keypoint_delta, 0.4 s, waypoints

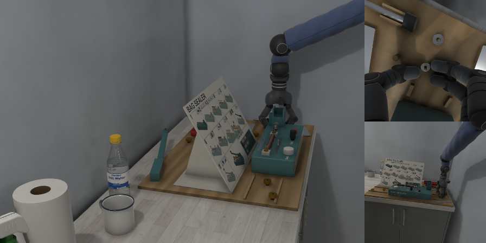R 387 643 1768, 1 100 0, 100 -1 0, 17, tips 0 -21 159, 15 19 160, -15 19 160. Base. Camera 657, -1 32 95, 100 3 0

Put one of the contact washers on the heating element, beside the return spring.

R500500500511500499490500499t500505500i500495500m500495500 B500500500
